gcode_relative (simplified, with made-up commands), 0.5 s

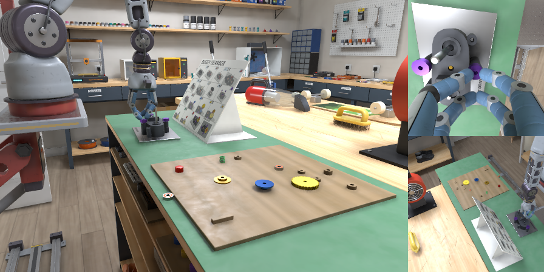R 512 144 79, -4 8 -100, -100 -5 3, 7, tips 19 -11 147, 18 13 148, -18 5 146, -18 -5 146. Base. Camera 287 -894 289, 40 88 -27, 91 -41 0

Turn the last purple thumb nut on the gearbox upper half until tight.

G91 G1 X-13.2 Y-9.0 Z0.1 A0.1 B0.1 C56.8 S15.0
M100 (thumb) 0.1 -13.7 4.9
M100 (index) 0.0 18.5 6.7
M100 (middle) 0.0 17.8 6.3
M100 (ring) 0.0 -17.9 6.4
